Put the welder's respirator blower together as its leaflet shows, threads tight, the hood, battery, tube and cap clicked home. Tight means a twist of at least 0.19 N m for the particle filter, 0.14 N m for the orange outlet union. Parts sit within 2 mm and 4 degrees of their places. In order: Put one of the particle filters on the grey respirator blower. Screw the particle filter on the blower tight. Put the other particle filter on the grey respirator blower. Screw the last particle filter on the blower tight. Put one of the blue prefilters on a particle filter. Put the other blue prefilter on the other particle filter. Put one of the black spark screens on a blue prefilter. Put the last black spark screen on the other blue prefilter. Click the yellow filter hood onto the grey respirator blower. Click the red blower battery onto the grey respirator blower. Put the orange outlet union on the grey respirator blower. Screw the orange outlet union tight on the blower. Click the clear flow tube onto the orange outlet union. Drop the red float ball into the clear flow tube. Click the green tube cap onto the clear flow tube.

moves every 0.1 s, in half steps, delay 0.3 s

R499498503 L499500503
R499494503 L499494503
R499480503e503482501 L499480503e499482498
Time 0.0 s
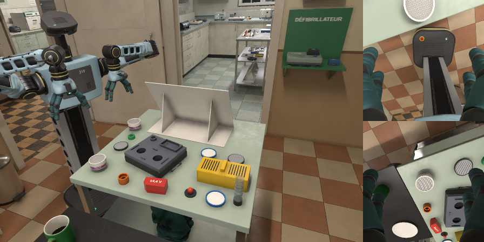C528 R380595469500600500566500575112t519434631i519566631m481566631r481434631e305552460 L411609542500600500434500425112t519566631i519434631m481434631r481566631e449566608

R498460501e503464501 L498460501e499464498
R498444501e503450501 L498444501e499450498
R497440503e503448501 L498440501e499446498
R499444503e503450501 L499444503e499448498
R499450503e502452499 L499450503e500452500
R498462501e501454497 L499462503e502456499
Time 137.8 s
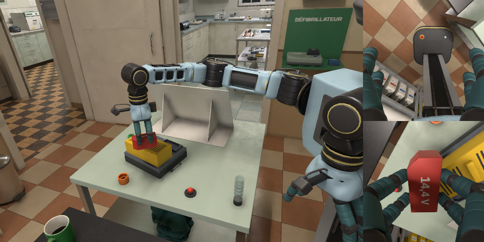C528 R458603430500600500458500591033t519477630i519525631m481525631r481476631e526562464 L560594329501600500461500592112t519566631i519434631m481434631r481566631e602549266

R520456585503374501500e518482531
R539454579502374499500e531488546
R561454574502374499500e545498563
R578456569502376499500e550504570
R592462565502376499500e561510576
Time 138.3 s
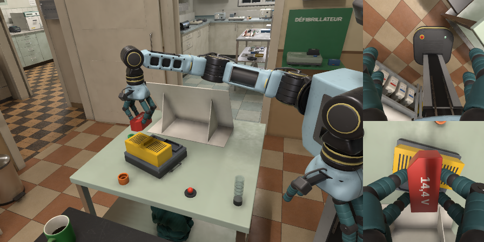C528 R456595447500600500405500532033t519477630i519525631m481525631r481476631e527559466 L559594329501600500461500592112t519566631i519434631m481434631r481566631e602549266

R596476561502378499500e568518575
R589518553501390497500
R576566543501410497500
R550610529501442497500
R526634515
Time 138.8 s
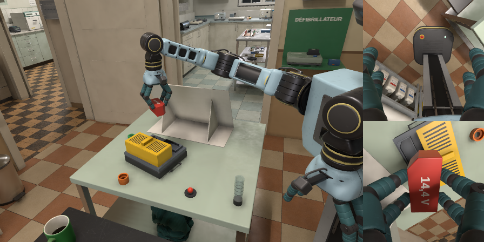C528 R474588462499600501420499440033t519477630i519525631m481525631r481476631e542562485 L560594329501600500461500592112t519566631i519434631m481434631r481566631e602549266

R511638504
R506632499499498498500
R506608499
R506580499
R504544500
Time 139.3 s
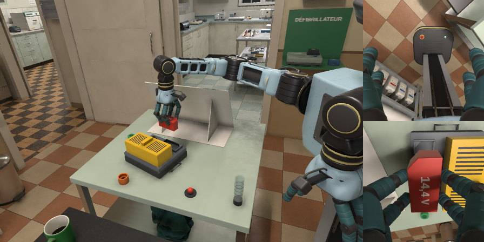C528 R479614466500600501438501422033t519477630i519525631m481525631r481476631e551568492 L559594329501600500461500592112t519566631i519434631m481434631r481566631e602549266

R504518498t500532485m500453469
hold
hold
hold
R502506499
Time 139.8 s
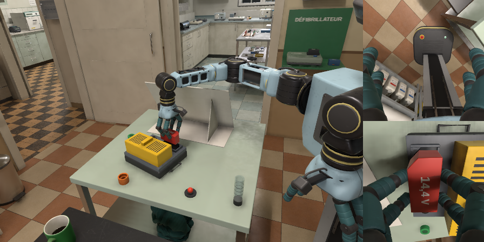C528 R480625466500600501438501422033t519477630i519525631m481525631r481476631e552569492 L559594329501600500461500592112t519566631i519434631m481434631r481566631e602549266

R500516500499498503500
R499526498
R499528498499498503500
R502528499
R502526499
R504522498
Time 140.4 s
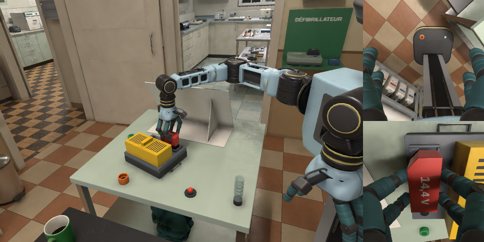C528 R479628466499600500438500421033t519477630i519525631m481525631r481476631e552570492 L559594329501600500461500592112t519566631i519434631m481434631r481566631e602549266

R504522498
R504520498
R502520499
R502520499500500500500
Rt500533484i500453470m500453471
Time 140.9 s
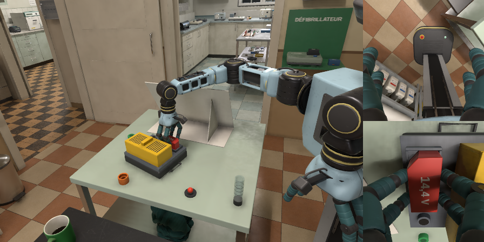C528 R479634466499600500439499421033t519476630i519525631m481525631r481476631e552570492 L560594329500600500461500592112t519566631i519434631m481434631r481566631e602549266

R503514501
R503510501
R503504501
R503496501
R502492499
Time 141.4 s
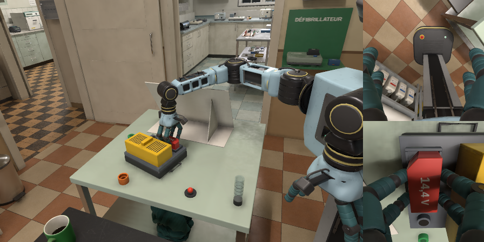C528 R479634466498600500438498421033t519476630i519525631m481525631r481476631e551570492 L560594329500600500461500592112t519566631i519434631m481434631r481566631e602549266

R502490499
hold
R502490499
hold
hold
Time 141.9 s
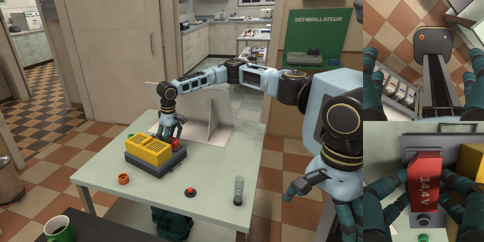C528 R479634466499600499439499421033t519476630i519525631m481525631r481476631e552570492 L559594329501600500461500592112t519566631i519434631m481434631r481566631e602549266

hold
Rt500525489i500462480m500462480r500537480
Rt500509498i500486496m500486496r500514496
Rt500499500i500501500m500501500r500499500
Rt500497500i500503500m500503500r500497500
Rt500496500i500504500m500504500r500496500
R504496498t500494500i500505500m500505500r500494500
hold
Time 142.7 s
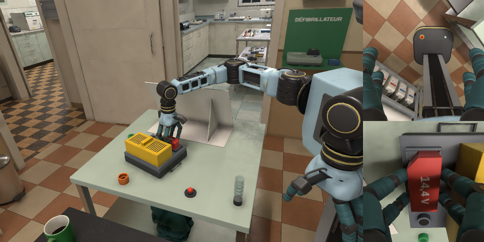C528 R479634466499600500439499421037t519474631i519527631m481527631r481474631e552570492 L559594329501600500461500592112t519566631i519434631m481434631r481566631e602549266

Ri500502500r500497500
R503496501m500501500
R504476498
R504450498
R501412497500502500500
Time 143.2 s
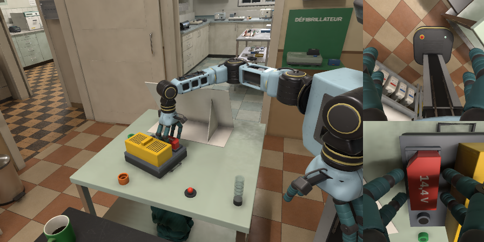C528 R479633466498600500439499421048t519468631i519532631m481532631r481468631e552570492 L559594329501600500461500592112t519566631i519434631m481434631r481566631e602549266

R494386492499508503500
R471380473495534504500
R445398448489564509500
R415438426482594510500e432478449 Le498502501
R397478409476612510500
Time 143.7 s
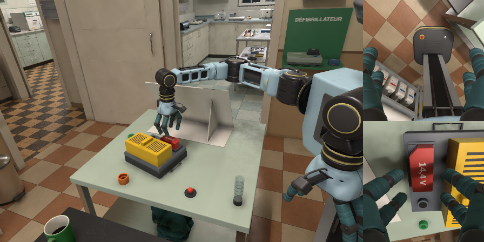C528 R478619465497600499436498423048t519468631i519532631m481532631r481468631e552569493 L560594329501600500461500592112t519566631i519434631m481434631r481566631e602549266

R389504405472622510500
R388518403467624510500
R388522403462624508500
R387528401459624505500
R390542404457620501500e440514406
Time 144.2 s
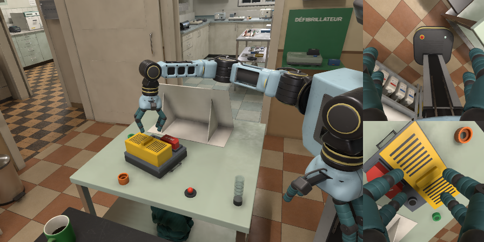C528 R459610450488599490402487483048t519468631i519532631m481532631r481468631e539566483 L559594329501600500461500592112t519566631i519434631m481434631r481566631e602549266

R397560409459610500500e444520402
R420588430466586502500
R447606453477558501500
R474602476486532502500
R492584491
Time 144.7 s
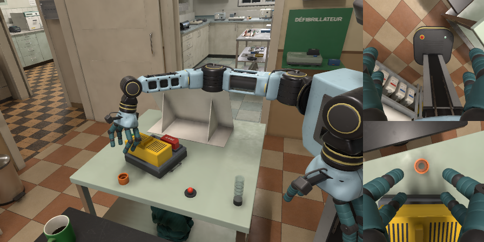C528 R436618430475594479424494564048t519468631i519532631m481532631r481468631e525567464 L559594329500600500461500592112t519566631i519434631m481434631r481566631e602549266

R499552498
hold
hold
hold
hold
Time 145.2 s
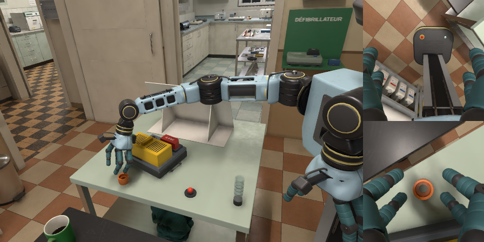C528 R431636426470592476438500578048t519468631i519532631m481532631r481468631e522576456 L560594329500600500461500592112t519566631i519434631m481434631r481566631e602549266

R504514498t500497501i500504500m500504500r500496500
R503528497
R503544497i500503500m500503500r500497500
R503550497
R503546497501498502500
R504536498
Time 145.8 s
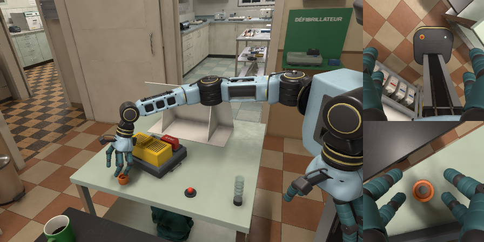C528 R430639425470592476438500578054t519465631i519535631m481535631r481465631e522578455 L560594329501600500461500592112t519566631i519434631m481434631r481566631e602549266

R504522500
hold
hold
R504498498
hold
